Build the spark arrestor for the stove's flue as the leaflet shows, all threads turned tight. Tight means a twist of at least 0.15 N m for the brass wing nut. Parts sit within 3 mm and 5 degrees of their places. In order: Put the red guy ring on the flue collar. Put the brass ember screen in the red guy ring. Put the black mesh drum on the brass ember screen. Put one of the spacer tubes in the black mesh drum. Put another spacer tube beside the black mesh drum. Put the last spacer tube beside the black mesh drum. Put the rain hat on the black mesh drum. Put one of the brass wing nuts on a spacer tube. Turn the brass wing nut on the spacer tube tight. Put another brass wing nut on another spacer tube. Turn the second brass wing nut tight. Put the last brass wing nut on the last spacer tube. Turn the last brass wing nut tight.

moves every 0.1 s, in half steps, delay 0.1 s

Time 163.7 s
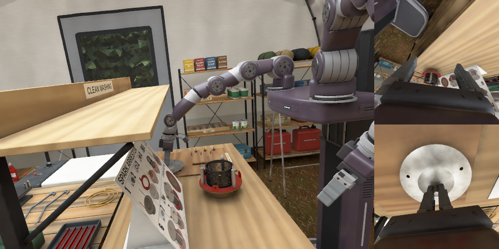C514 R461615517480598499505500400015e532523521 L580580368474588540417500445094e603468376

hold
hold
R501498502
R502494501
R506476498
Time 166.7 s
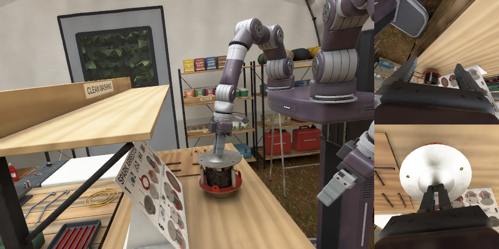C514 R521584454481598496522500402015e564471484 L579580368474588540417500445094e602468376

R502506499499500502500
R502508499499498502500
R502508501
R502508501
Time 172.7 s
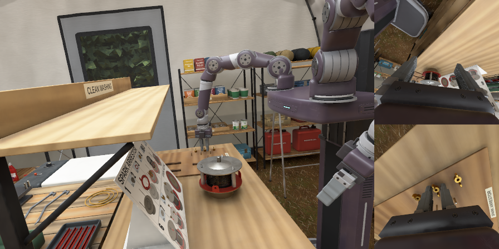C514 R514621566500600500595500470023e538499556 L579580368474588540417500445094e602468376

hold
R502498501500500500477
hold
hold
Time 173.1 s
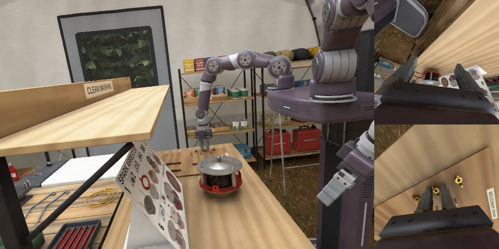C514 R514622566500600500595500470013e538499556 L580580368474588540417500445094e603468376

hold
hold
hold
R500478494500494500500
R501458479500488500500
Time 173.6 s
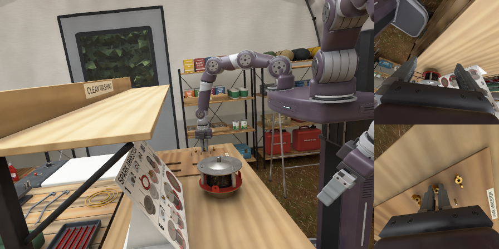C514 R514620565500600500596500472013e538498555 L579580368474588540417500445094e602469376

R500452452500474500500
R497456426500458500500
R494460408500448500500
R494462400500444500500
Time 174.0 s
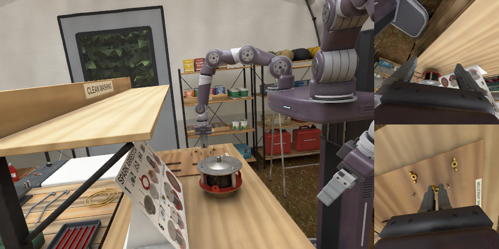C514 R514612553499600501600501494013e537490548 L580580368474588540417500445094e603468376

R498464399498444501500
R498466399498442499500
R496466400498442499500
R495464398498442501500
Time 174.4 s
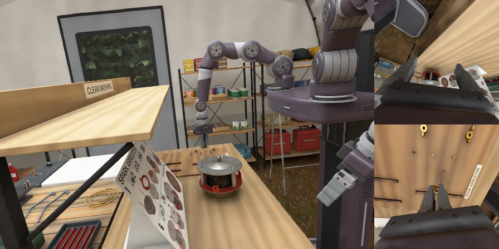C514 R512603529500600500591500541013e537481528 L580580368474588540417500445094e603468376

R495464398498442501500
R495464398499442498500
R493464398499442498500
R496464400498442501500
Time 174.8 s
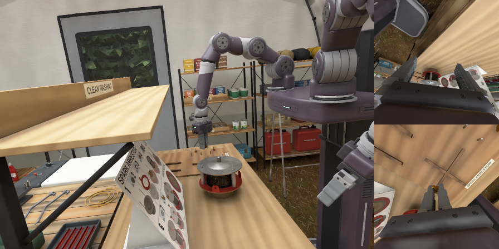C514 R511596507500600501565499576013e540475512 L580580368474588540417500445094e603468376

R494464400498442501500
R494464400498444501500
R496466400498442499500
R495470398498442499500
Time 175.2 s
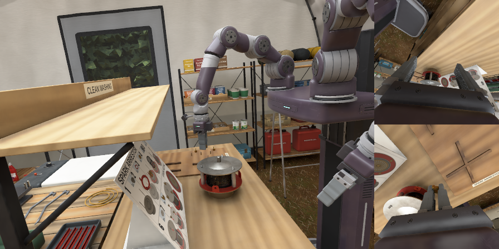C514 R509589488499600500533500594013e544473502 L580580368474588540417500445094e603468376

R495482396498440501500
R495490396498440501500
R496500400498444501500
R496504408498448501500
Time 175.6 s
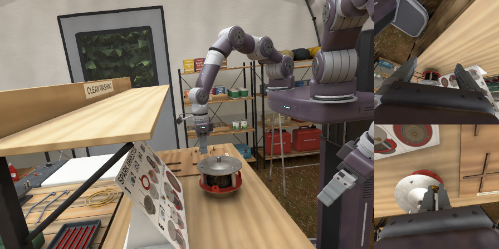C514 R508586463500600500484500599013e548477487 L580580368474588540417500445094e602468376

R498506430498460501500
R498504455498474501500
R501502479498486501500
hold
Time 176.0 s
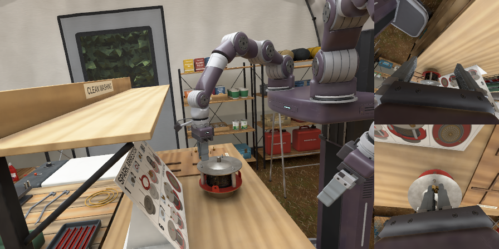C514 R507587451500600500463500593013e549483481 L579580368474588540417500445094e602468376

hold
hold
hold
R500498500
R496500499
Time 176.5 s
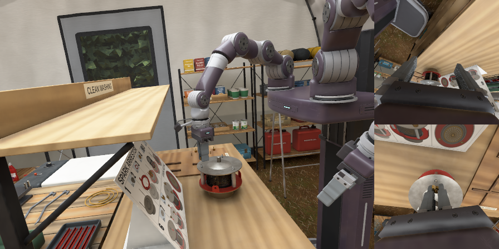C514 R507587451500600500463500593013e549483481 L580580368474588540417500445094e603468376

R494502500
R494504500
R494506500
R494504500
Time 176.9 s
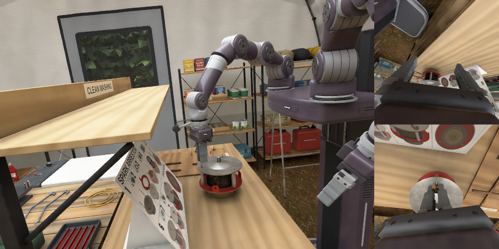C514 R505588451500600500463500593013e548485481 L579580368474588540417500445094e602468376

R493504498
R496504499
R501506502
R505506503
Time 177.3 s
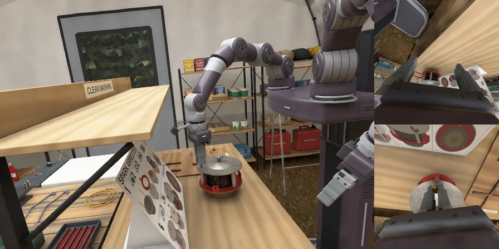C514 R504590450500600500463500593013e548487481 L579580368474588540417500445094e603468376

R507508502
R504508501
R502512501
R502516501
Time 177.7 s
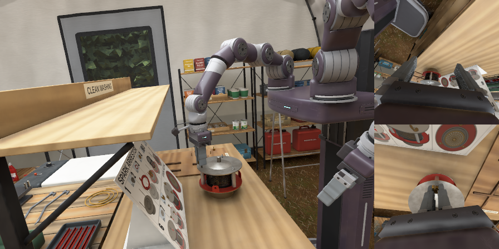C514 R505591450499600500463500593013e548488481 L580580368474588540417500445094e602468376

R502498501
hold
hold
hold
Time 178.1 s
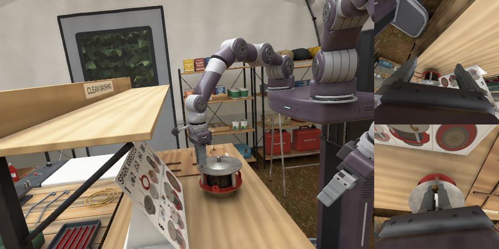C514 R505590450500600500463500593013e548487481 L579580368474588540417500445094e602468376

hold
hold
R507502504
R510504506
